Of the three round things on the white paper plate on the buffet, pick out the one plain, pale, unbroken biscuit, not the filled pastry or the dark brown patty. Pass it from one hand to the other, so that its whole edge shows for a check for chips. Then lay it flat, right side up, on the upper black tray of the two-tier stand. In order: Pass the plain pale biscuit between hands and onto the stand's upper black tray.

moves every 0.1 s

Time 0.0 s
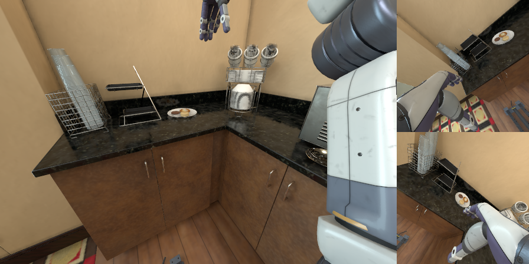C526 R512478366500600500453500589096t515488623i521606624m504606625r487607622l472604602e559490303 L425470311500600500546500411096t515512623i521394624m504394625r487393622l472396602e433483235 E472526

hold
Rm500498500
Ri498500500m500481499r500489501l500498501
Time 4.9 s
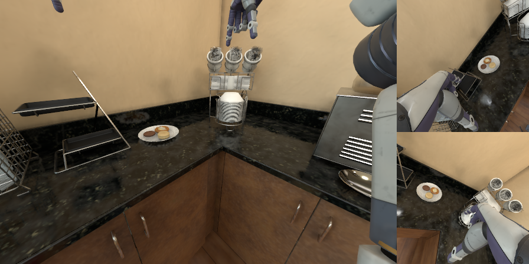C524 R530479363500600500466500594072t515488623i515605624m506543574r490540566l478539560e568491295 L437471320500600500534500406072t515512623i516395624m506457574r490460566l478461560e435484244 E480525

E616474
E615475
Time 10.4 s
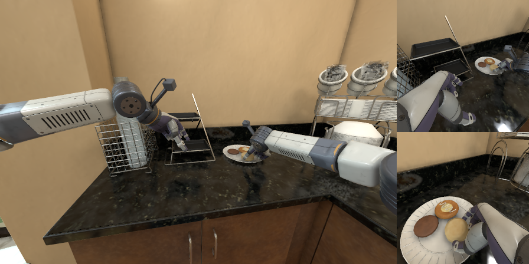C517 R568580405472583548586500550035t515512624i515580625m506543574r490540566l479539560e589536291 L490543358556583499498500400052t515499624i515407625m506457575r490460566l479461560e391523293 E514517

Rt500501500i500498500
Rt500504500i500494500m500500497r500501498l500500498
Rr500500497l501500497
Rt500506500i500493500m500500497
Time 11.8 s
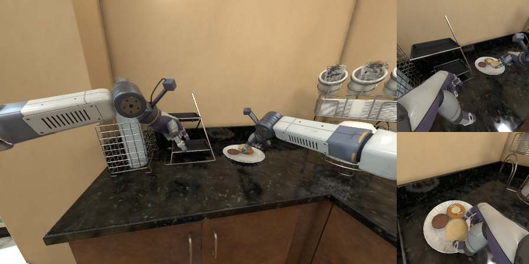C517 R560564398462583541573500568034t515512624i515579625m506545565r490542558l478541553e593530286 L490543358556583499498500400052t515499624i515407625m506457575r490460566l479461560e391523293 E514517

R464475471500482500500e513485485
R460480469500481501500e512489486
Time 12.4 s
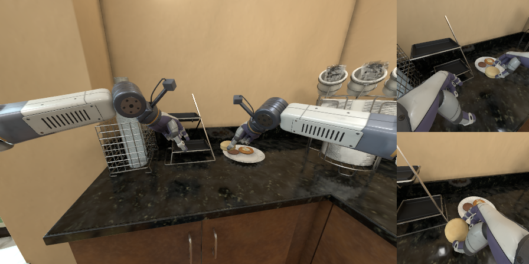C517 R533552377449583522539499592034t515512624i515579625m506545565r490542558l478541553e600524279 L490543358556583499498500400052t515499624i515407625m506457575r490460566l479461560e391523293 E514517

R458484468499481500500e500495497
R460485469500482500500e498495498
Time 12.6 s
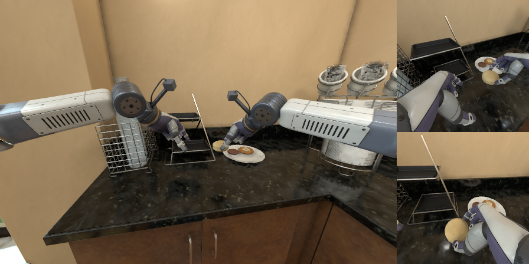C517 R524549370446583515526500597034t515512624i515579625m506545565r490542558l478541553e600523278 L490543358556583499498500400052t515499624i515407625m506457575r490460566l479461560e391523293 E514517

R461485469500482501500e497497500
R466487474499484501500e495499502
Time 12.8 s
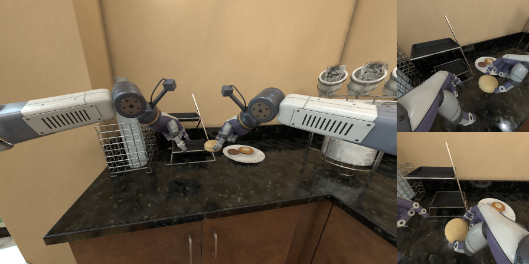C517 R516546363445583508513500599034t515512624i515579625m506545565r490542558l478541553e599522278 L490543358556583499498500400052t515499624i515407625m506457575r490460566l479461560e391523293 E514517

R473490480499488500500
R482493486500492500500
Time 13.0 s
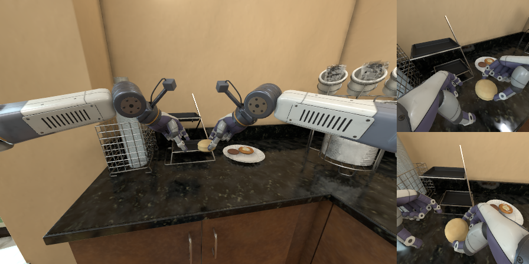C517 R511544359445583503505500600034t515512624i515579625m506545565r490542558l478541553e598522278 L490543358556583499498500400052t515499624i515407625m506457575r490460566l479461560e391523293 E514517

R489496491500495501500
R495498496t501507500
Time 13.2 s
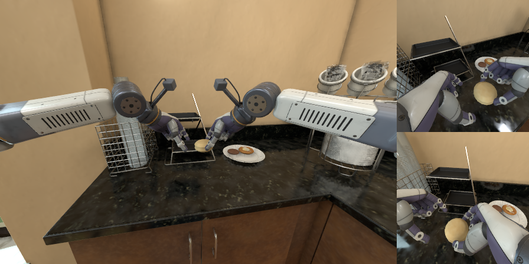C517 R509543357444583501502500600034t515512624i515579625m506545565r490542558l478541553e597522279 L490543358556583499498500400052t515499624i515407625m506457575r490460566l479461560e391523293 E514517

R499499500500499500500
hold
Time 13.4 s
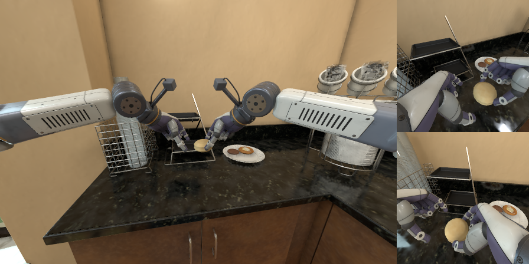C517 R509543357444583501502500600035t515512624i515579625m506545565r490542558l478541553e597522279 L490543358556583499498500400052t515499624i515407625m506457575r490460566l479461560e391523293 E514517

hold
R500500500 L504500500i500501500
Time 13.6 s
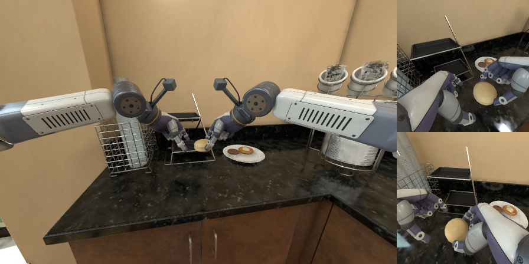C517 R509543357444583501502500600035t515512624i515579625m506545565r490542558l478541553e597522279 L490543358556583499498500400052t515499624i515407625m506457575r490460566l479461560e391523293 E514517

L509500499t500495501i500506501m500500498r500500499l500500499
Rt501506500i500494500m500500501 L516501499t500497500i500503500m501500500r500500499e511489503
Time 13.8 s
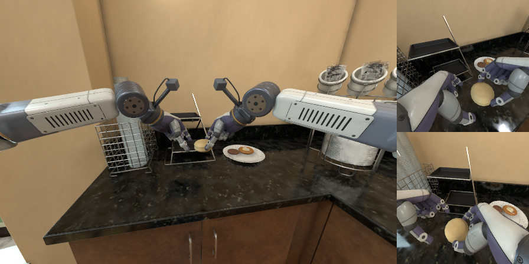C517 R509543357444583501502500600035t515512624i515579625m506545565r490542558l478541553e597522279 L492543358556583499498500400049t515497625i515410626m506457574r490460566l479461559e393522294 E514517

L521501499t500496500i500504500m500500499
Ri500495500 L521500498500499500500t500497500i500503500m500500497r500500497l501499498
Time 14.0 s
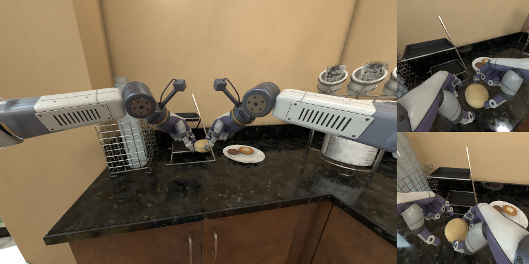C517 R509543357444583501502500600035t515512625i515579625m506545566r490542558l478541553e597522279 L497544357556583499498500400046t515495625i515411625m506457574r490460565l478461559e396519294 E514517

Rr500500501l501500501 L517500499t500499500i500501500m499500500r500500501l501500500
L512500499t500502500i500498500m500500501l500500501
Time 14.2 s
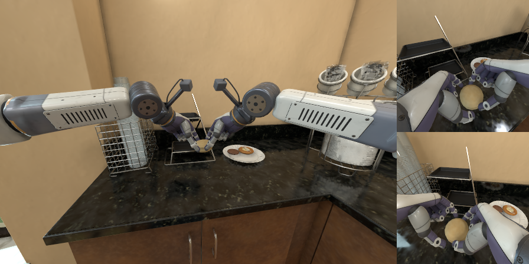C517 R509543357444583501502500600035t515512625i515579625m506545566r490542559l479541553e597522279 L500544357556583499498500400044t515494625i515413626m506457572r490460565l479461558e398517296 E514517

L508500499r500500502
Rm500499501 L504500499l500500501
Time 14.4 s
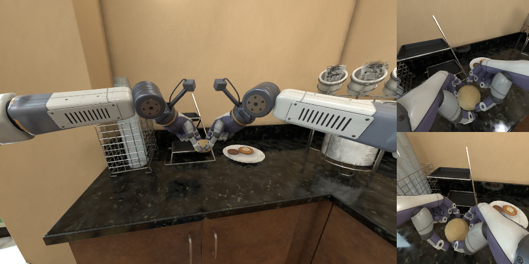C517 R509543357444583501502500600035t515512625i515579625m506545566r490542559l479541554e597522279 L502544357556583499499500400048t515496625i515410626m506457574r490460566l478461560e400517296 E514517

L502500500
hold
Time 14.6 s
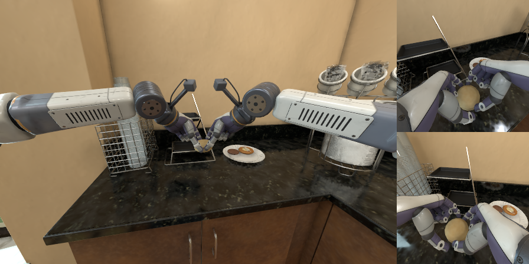C517 R509543357444583501502500600034t515512625i515579625m506544567r490542559l479541554e597522279 L502544357556583499499500400048t515497625i515410626m506457574r490460566l479461560e400517296 E514517

Lt500496500i500505500
Lt500490500i500511500
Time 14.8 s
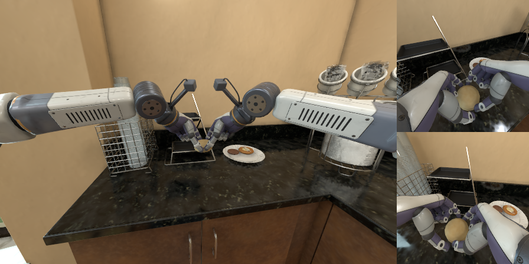C517 R509543357444583501502500600034t515512625i515579625m506544567r490542559l479541554e597522279 L502544357556583499499500400047t515496625i515411626m506457574r490460566l479461560e400517296 E514517

Li500511500
Lt499490500i500511500
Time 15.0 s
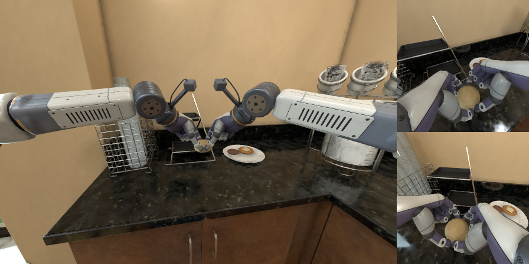C517 R509543357444583501502500600034t515512625i515579625m506544567r490542559l479541554e597522279 L502544357556583499499500400036t515488625i515418626m506457574r490460566l479461560e400517296 E514517

R500500500 Lt499491500i500499500
Lt500500499i501502500
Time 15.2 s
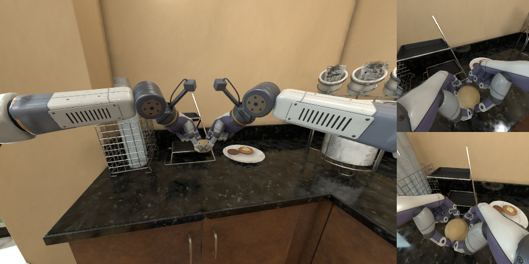C517 R509543357444583501502500600034t515512625i515579625m506544567r490542559l479541554e597522279 L502544357556583499499500400035t515487625i515417626m506457574r490460566l479461560e400517296 E514517

Lt501498499i501505499m500500498r500500497l500500498
Lt501500499i501508499m500500497
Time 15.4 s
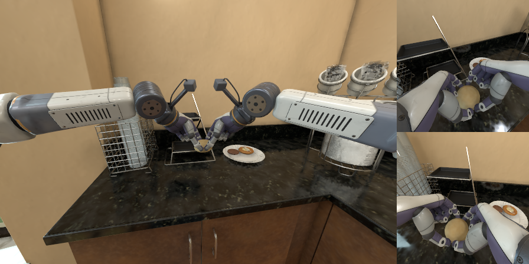C517 R509543357444583501502500600034t515512625i515579625m506544567r490542559l479541554e597522279 L502544357556583499499500400035t515488624i515418625m506456573r490460565l479461559e400517296 E514517

Lt500497500m500500497r500500497l501500497
Lt500496500i500506500m500500497r500500497l501500497
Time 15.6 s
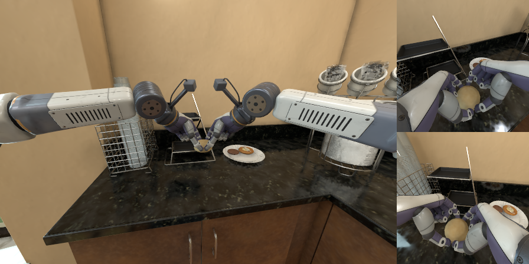C517 R509543357444583501502500600034t515512625i515579625m506544567r490542559l479541554e597522279 L502544357556583499499500400035t515488624i515419625m506456571r490460563l479461557e400517296 E514517

Lm500500497
Lm500500497r500499498l500499498
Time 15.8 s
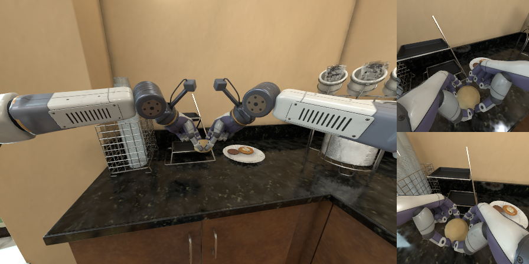C517 R509543357444583501502500600034t515512625i515579625m506544567r490542559l479541554e597522279 L502544357556583499499500400035t515488624i515419625m506456569r490460561l479461555e400517296 E514517

hold
Rt500504500i500496500 Lr500499499l500499499
Rt500501500i500499500 Li501506500m500500499r500499499
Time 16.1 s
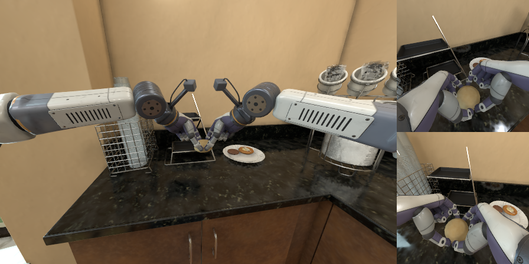C517 R509543357444583501502500600034t515512625i515579625m506544567r490542559l479541554e597522279 L502544357556583499499500400035t515488624i515419625m506456568r490459561l479460555e400517296 E514517

Rt500499500i500501500 Lt501495500l500500499
Rt500497500i500504500 Lr500499499
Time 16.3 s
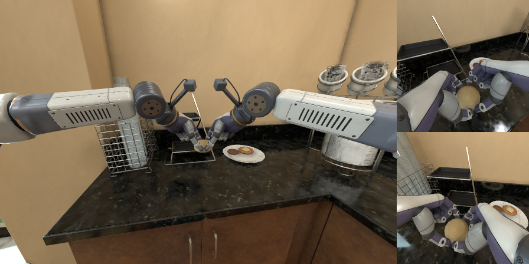C517 R509543357444583501502500600036t515511625i514579626m506544567r490542559l479541554e597522279 L502544357556583499499500400035t515488624i515419626m506456567r490459560l479460554e400517296 E514517

Rt500495500i500506500 Lm500499499l500500499
Rt500494500i500507500m500500503r500500502l500500502
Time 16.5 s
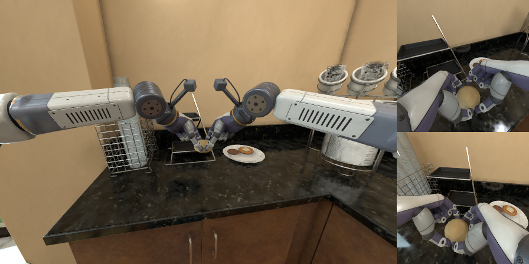C517 R509543357444583501502500600039t515509625i514582626m506544567r490542559l479541554e597522279 L502544357556583499499500400035t516488624i515419626m506456567r490458560l478460554e400517296 E514517

Rt500496500m500500505
Rt500500499m500500506
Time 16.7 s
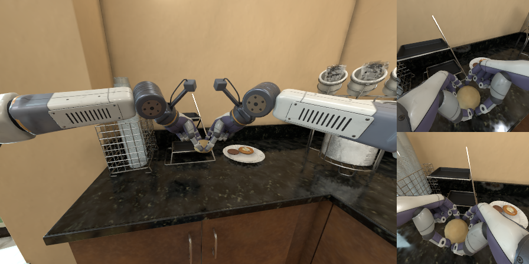C517 R509543357444583501502500600045t515505625i514586626m506543569r490542561l479541555e597522279 L502544357556583499499500400035t516488624i515419626m506456566r490458559l478460554e400517296 E514517

R501500499t500495500i500507500r500500502l500500502 L499499500
R505500498 L495498500500499500500
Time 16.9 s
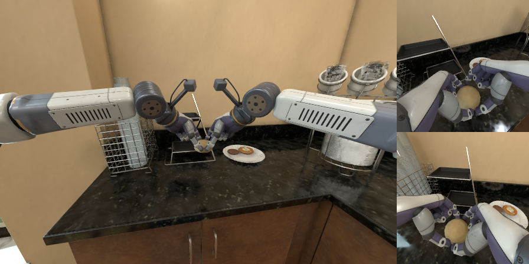C517 R509543357444583501502500600046t515505624i514588626m506543573r490542562l479541556e597522279 L502544357556583499498500400035t516488624i515419626m506455566r490458559l478460553e400517296 E514517

R511499497m500500501r500500502 L490496500500498500500
R520498495i501502500m500500501r500500502l500500501 L483491502500497500500
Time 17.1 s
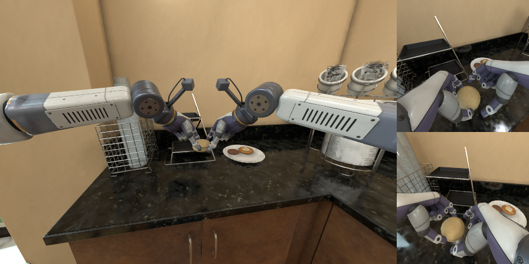C517 R511543357444583501502500600053t514500625i514593626m506543573r490542563l478541557e599522278 L500543357556583500500500400035t516488624i515419626m506455566r490458559l478460553e399517296 E514517

R530497492 L476485505500495500500
R538497489l500499501e527505481 L472475512500492500500e492498490
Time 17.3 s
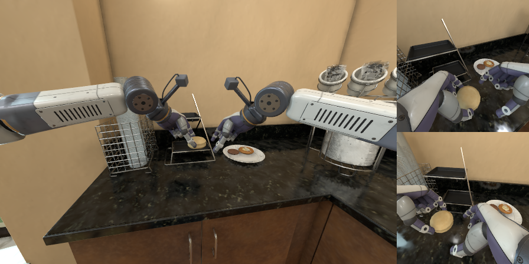C517 R517542355444583501502500600053t515500625i515593626m506543574r490542564l478541558e604524275 L495540358556583502504500400035t516488624i515419626m506455566r490458559l478460553e396518294 E514517

R541497488r500499501 L472468519500491500500e499493492
R540496489 L477463526500491500500e509489498
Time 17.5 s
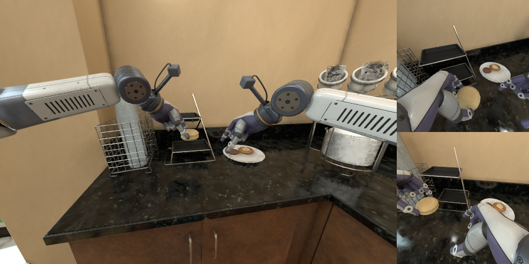C517 R526542353444583501502500600053t515500625i515593626m506543574r490541565l478540558e610525271 L489533362556583506510500401035t516488624i515419626m506455566r490458559l478460553e396517292 E514517

R536497490l501499501 L483461532500490500500e518486503
R526499493r500499501 L487463538500490501500e525485508
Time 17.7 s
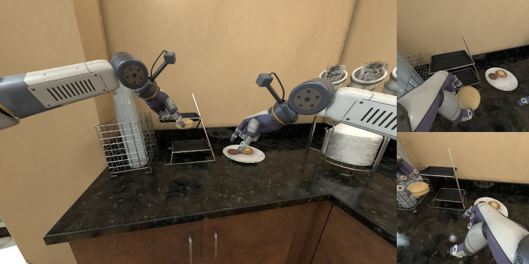C517 R534541350444583501502500600053t515500625i515593626m506543574r490541565l478540559e615527266 L484524370555583510518500402035t516488624i515419626m506455566r490458559l478460553e400513293 E514517

R516499496 L487469542500490501500e528486511
R507499499 L486477547501490500500e530490514
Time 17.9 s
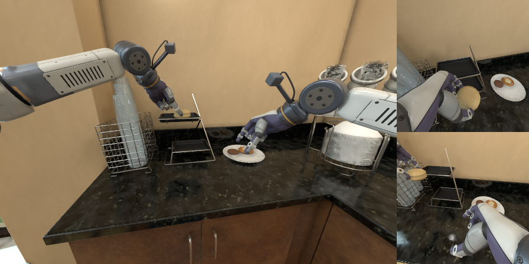C517 R538541349444583501502500600053t515500625i515593626m506543574r490540566l479539559e617528265 L481517379554583513525500403035t516488624i515420626m506455566r490458559l478460553e406510295 E514517

L487486550501490500500e532495518
L489494553500489500500e535500521
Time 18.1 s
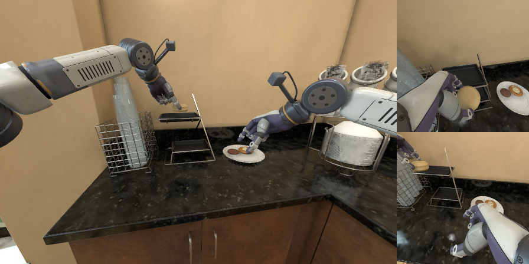C517 R538540349444583501502500600053t515500625i515593626m506543574r490540566l479539559e617528264 L479513389553583517532500405035t516488624i515420626m506455566r490458559l478460553e413509299 E514517

R500500500 L491502554500489500500e538504524
L492509551501490500500e537509523
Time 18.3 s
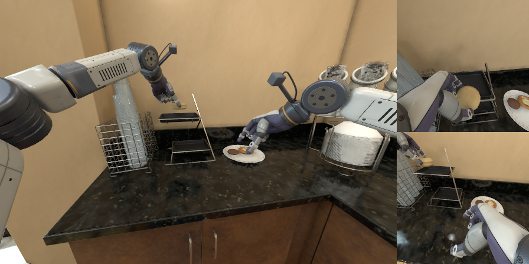C517 R538541349444583501502500600053t515500625i515593626m506543574r490540566l479539559e617528264 L476514401551583521539499408035t516488624i515420626m506455566r490458559l478460553e421510304 E514517

L492514546501491500500e534512522
L494519535501492500500
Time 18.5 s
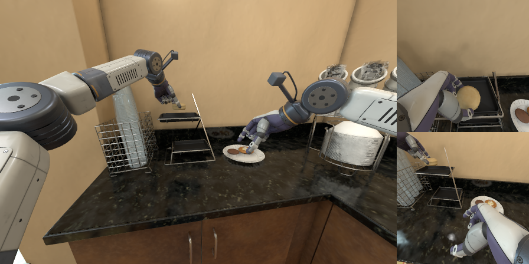C517 R538540349444583501502500600053t515500625i515593626m506543574r490540566l479539559e617528264 L474516411550583524545499411035t516488624i515420626m506455566r490458559l478460553e429513309 E514517

L497521522501493500500
L498518510501495500500
